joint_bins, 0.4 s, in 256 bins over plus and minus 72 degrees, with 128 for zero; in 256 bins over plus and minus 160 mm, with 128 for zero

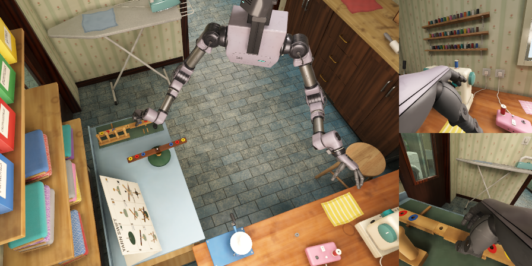R joints 2 31 60 -10 -81 154, 310 -685 56, 24 -39 -89, -85 -53 0, 36, tips 15 21 125, 23 72 126, 5 72 125, -11 40 66, -27 38 59. L joints 8 32 88 -21 -45 98, 589 559 294, 70 5 -71, -29 -89 -35, 96, tips 15 12 123, 26 -105 124, 5 -106 125, -16 -106 122, -40 -102 103. Torso joints 557. Base. Camera 1259 -16 1573, -53 -13 -84, -21 98 -1

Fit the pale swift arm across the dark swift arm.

139 126 107 123 140 127 97 128 128 128 128 128 128 128 128 128 128 128 128 128 128 128 128 128 128 128 128 128 255 128 128 128 128 128 128 128 128 128 128 128 128 128 128 128 128 128 128 128
